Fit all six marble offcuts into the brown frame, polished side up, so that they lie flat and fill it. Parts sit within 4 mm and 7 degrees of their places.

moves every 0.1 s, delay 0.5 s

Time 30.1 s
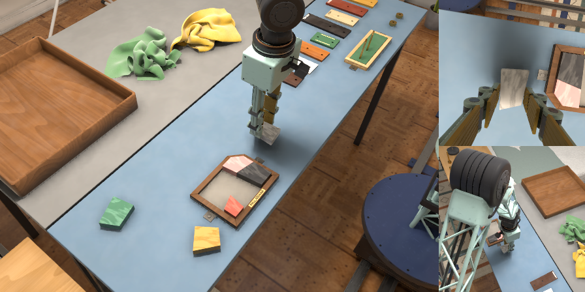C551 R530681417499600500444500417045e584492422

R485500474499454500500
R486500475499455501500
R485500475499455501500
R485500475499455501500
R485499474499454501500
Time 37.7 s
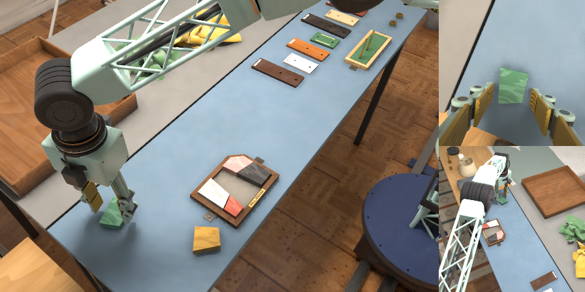C551 R442687358500600500594500465070e550563388

hold
hold
hold
hold
hold
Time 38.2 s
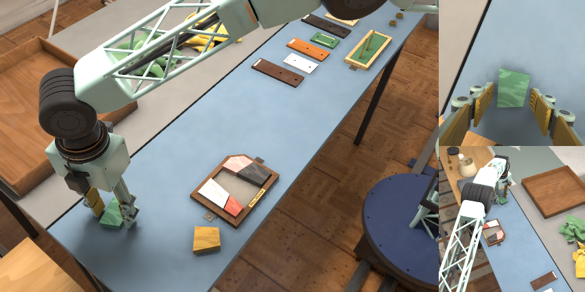C551 R442691358500600500594500465070e549566388

R500495500
R500488500
R502480501500503500500
R506477502500508500500
R514479503500518500500
R521483505500527500500
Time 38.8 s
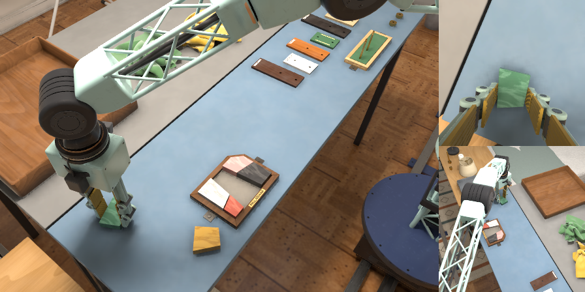C551 R442691358500600500594500465053e549566388

R527490507500535499500
R530496508500540499500
R532499508500542499500
R533498507500542499500
R532498508500542498500
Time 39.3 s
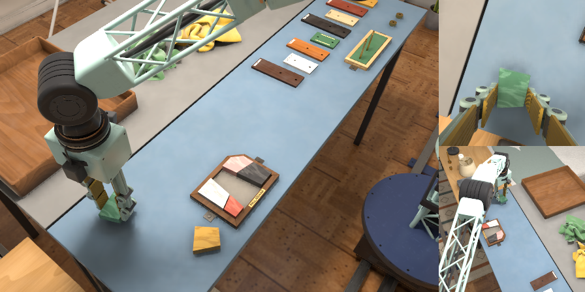C551 R445683358500600500589500453053e552556388

R532499508500541498500
R532498508500541498500
R532498507500541498500
R531499508500542498500
R532500508501542497500
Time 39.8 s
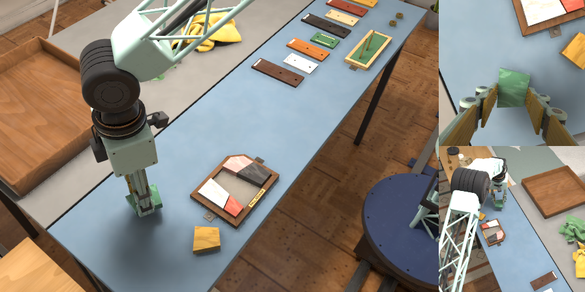C551 R460681362498600499537500407053e559535390

R532498508500542498500
R532499507500541498500
R532499508500541498500
R532499507500542498500
R532499508500542498500
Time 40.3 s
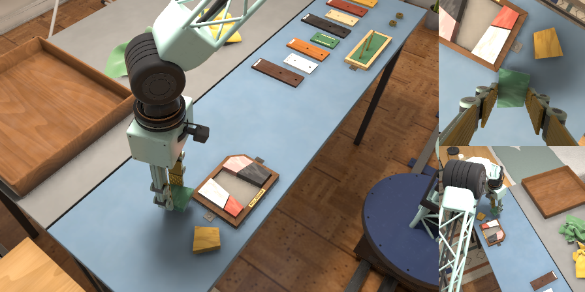C551 R477681366498600499463499407053e567521392

R532499508500542498500
R531500508500541498500
R532499508500541498500
R532499507500541498500
R531502507500540498500
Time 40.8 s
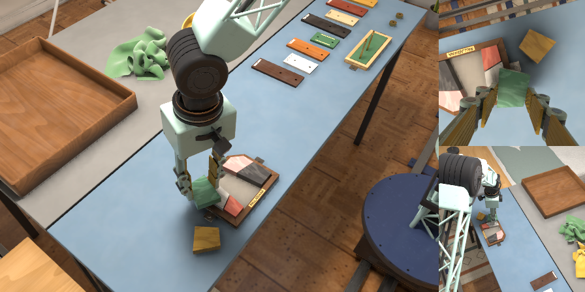C551 R494681370498600499409498459053e574511393

R525505506500533498500
R518505505500524498500
R511505503501514498500
R505504501501506499500
R501502500
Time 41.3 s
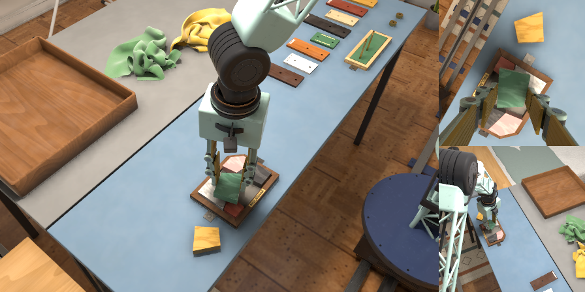C551 R510681374499600499406499533053e580502394

R500500500500500499500
hold
hold
hold
R500501500
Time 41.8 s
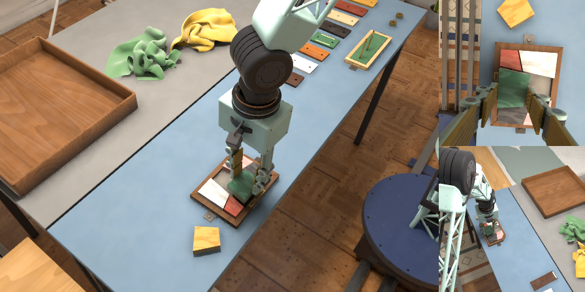C551 R519683376499600500425500567053e582500394

R500502500
R500503500
R500503500
R500504500
R500505500
R500505500
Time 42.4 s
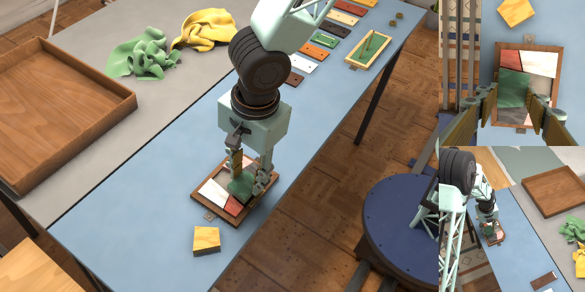C551 R519684376500600500425500567053e581501394

R500504500
R500504500
R500505499
R500505499
R501504499
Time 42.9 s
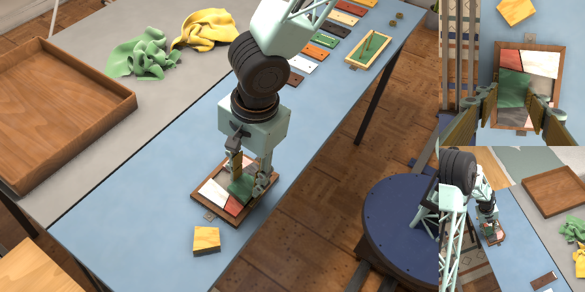C551 R519686376501600500425500567053e580502394

R501503499
hold
R500501500
hold
hold
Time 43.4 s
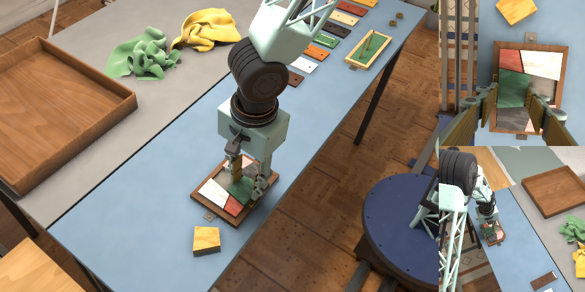C551 R519689375500600500425500567053e579504393

R500500500500500500511
hold
hold
hold
hold
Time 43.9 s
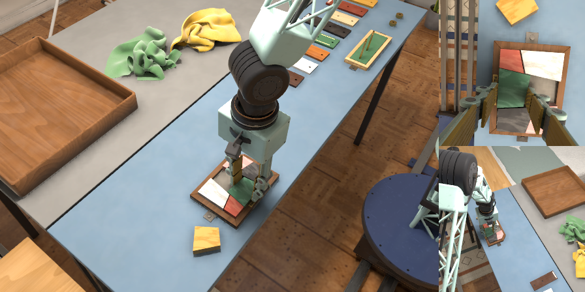C551 R519690375500600500425500566053e578505393

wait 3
R500495500
R500490499
R498483497500498500500
R495481493500495500509
R487481484500488500500
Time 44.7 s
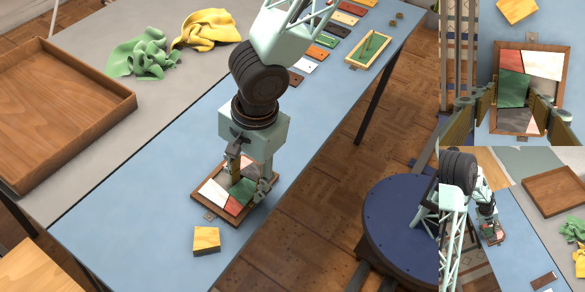C551 R519690375500600500425500566064e578505393

R478486473500480500500
R470494463500473500500
R466500457500469500500
R465504456500469500500
R468507461500471500500
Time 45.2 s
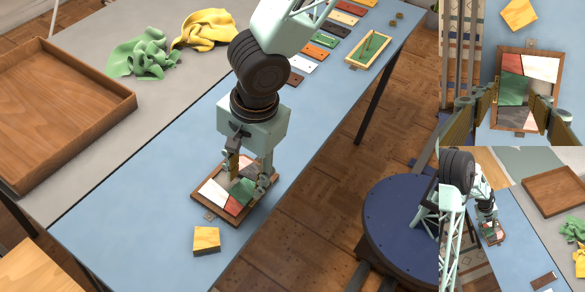C551 R518683373500600500422500563064e581501393

R476510470499478501500
R484511479498485502500
R491509489498492502500
R497507496
R499504500499500502500
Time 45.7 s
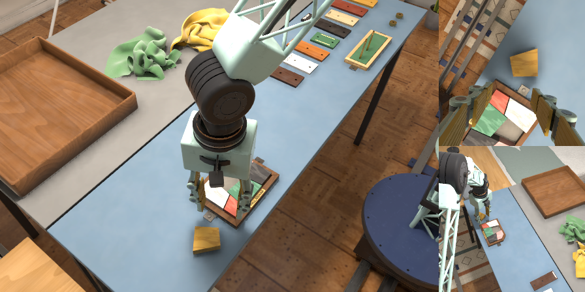C551 R502681354502600501402501517073e578509384

hold
R500500500
hold
hold
R500504500
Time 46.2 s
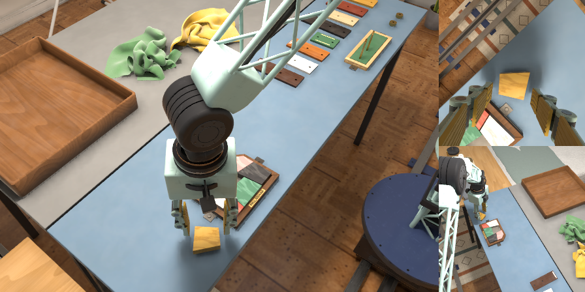C551 R495685346501600501400501498073e573518378

R500508500
R500512500
R500512500
R500509500
R500506500
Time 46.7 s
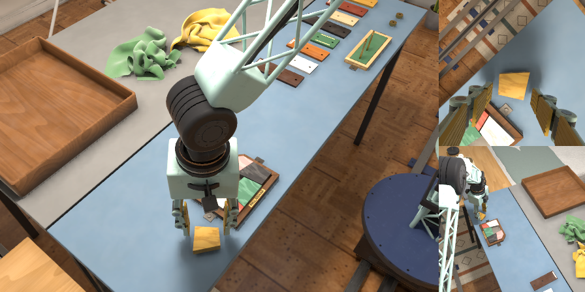C551 R495685346500600500400500498073e574518378

hold
hold
R500500500500500500481
hold
R500500500
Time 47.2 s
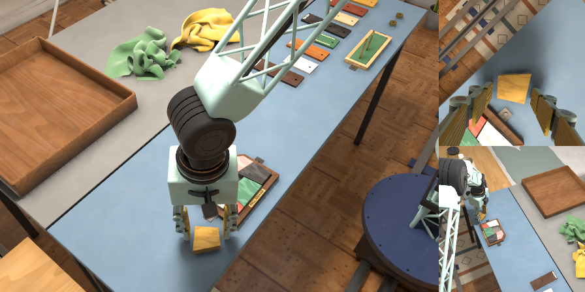C551 R495690346500600500400500498073e572521377

hold
hold
hold
R500494500
R500488500
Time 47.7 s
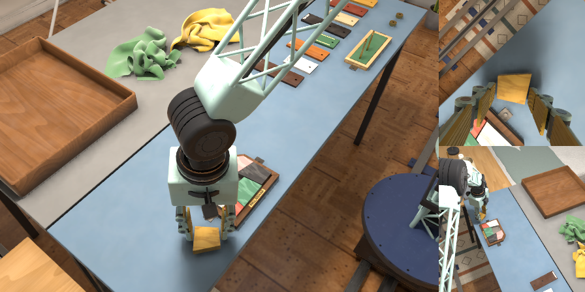C551 R495691346500600500400500498057e572521377

R501481501500497500500
R501478503500493500500
R502479509500483500500
R503483514500473500500
R505493518500465499500
R505497519500461499500
R505499521500461499500
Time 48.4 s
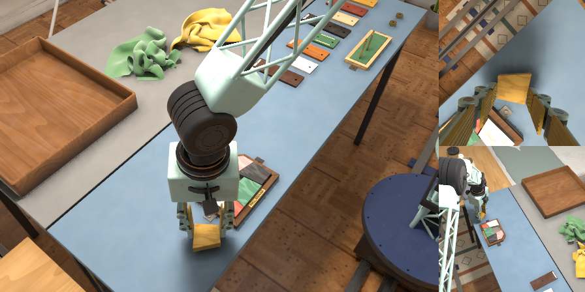C551 R496686346500600500400500497057e573519378

R505500521500461499500
R505500520501461500500
R506500519501461500500
R505498519500461500500
R505499520500462499500
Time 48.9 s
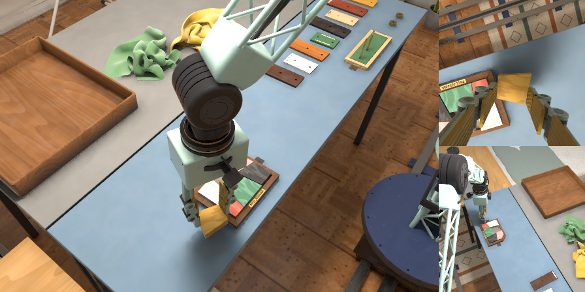C551 R497680353500600500414500449057e576512383

R505500520501462499500
R506500520501461500500
R505500520500461500500
R505499520500461500500
R505501519501462499500
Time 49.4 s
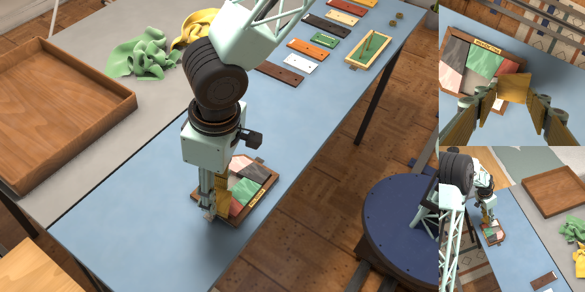C551 R500680364500600500469500405057e577508389

R505503518501464500500
R504505514501472500500
R503505510501481499500
R501504504501491499500
R500504502500497500500
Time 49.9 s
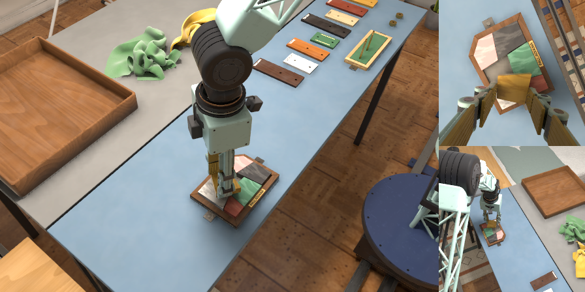C551 R503680374500600499538499408057e577505395

R500501500500500500500
hold
hold
hold
R500500500
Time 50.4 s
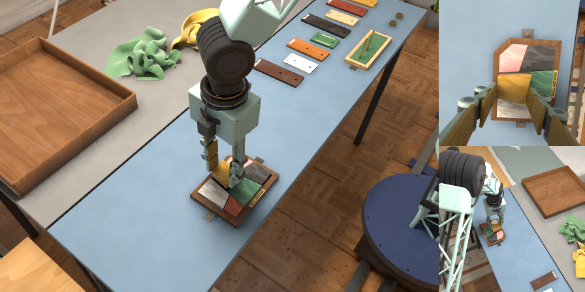C551 R505682381500600500574500433057e576505398

R500502500
R501503500
R500504500
R500504500
R500505500
R500506500
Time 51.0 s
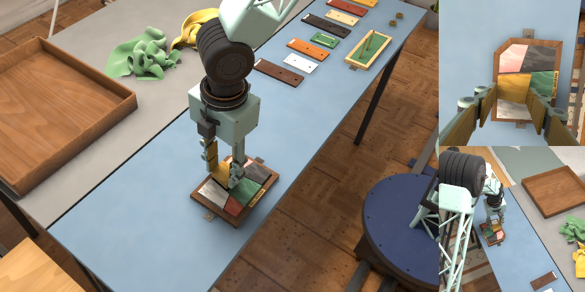C551 R505683381500600500574500433057e576506398

R500506500
R500505500
R501503500
hold
hold
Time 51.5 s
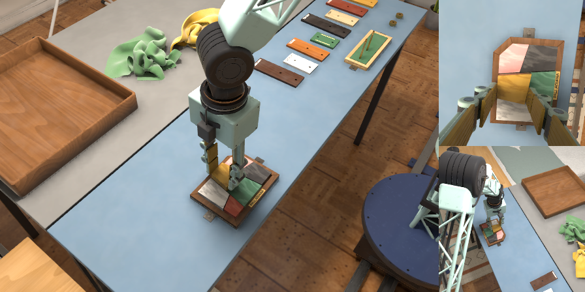C551 R505685381500600500574500433057e575507398

hold
R500500500500499500511
hold
R500500500500500500500
hold
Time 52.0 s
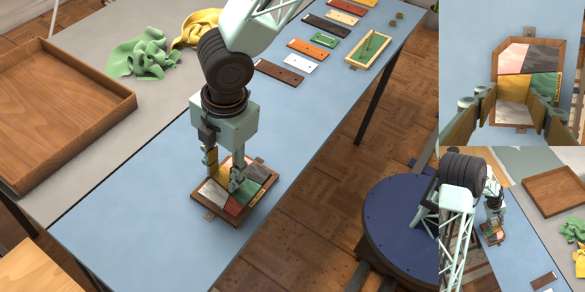C551 R505687381500600500574500433057e574509398

hold
hold
R500494500
R500487500500500500540
R500476500500500500540
R500468500500500500540
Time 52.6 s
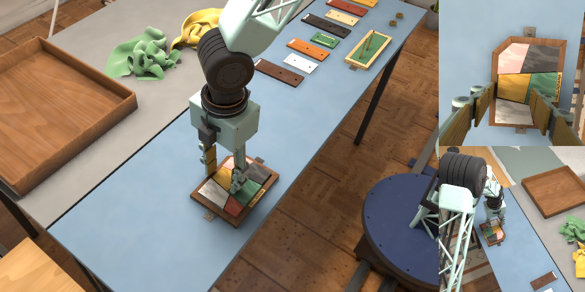C551 R505687381500600500574500433068e574509398

R500461500500500500540
R500459500500500500540
R499461500500500499540
R500465500500500499540
R500473500500500499540
R500482500500500499538
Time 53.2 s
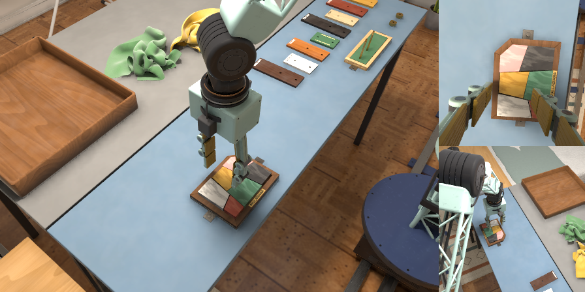C551 R505679381500600500574500433081e578503399

R500492501
hold
R500500500
hold
hold
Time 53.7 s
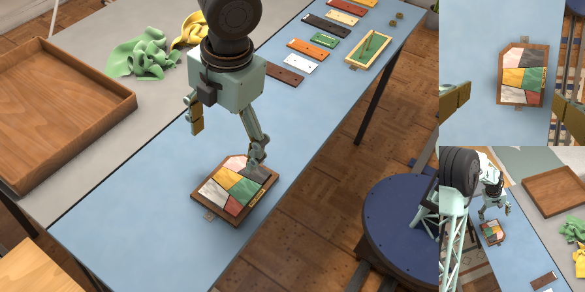C551 R505660381499600500575500433153e587492401

hold
hold
hold
hold
hold
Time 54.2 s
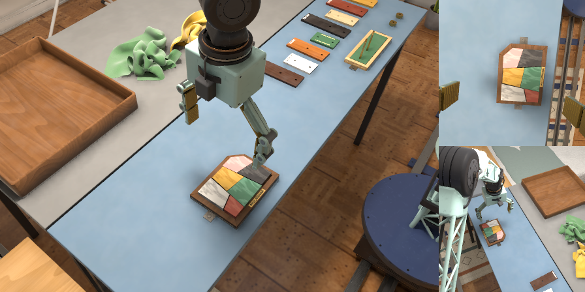C551 R505657381500600500575500433176e588491402

hold
hold
hold
hold
hold
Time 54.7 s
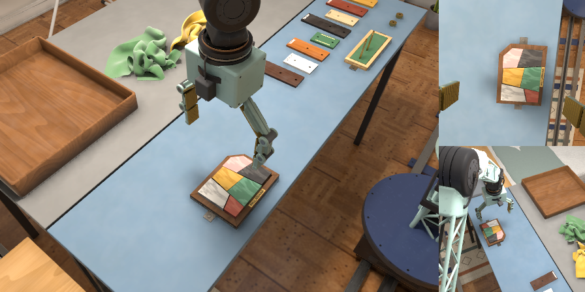C551 R505657381500600500575500433176e588491402

hold
hold
hold
hold
hold
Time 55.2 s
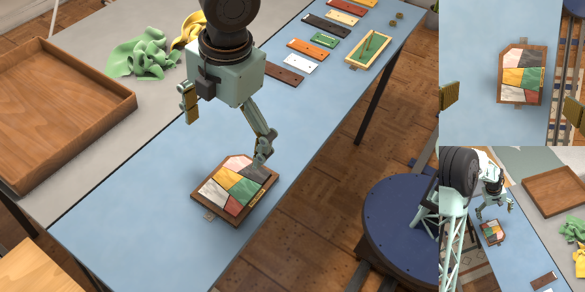C551 R505657381500600500575500433176e588491402

done
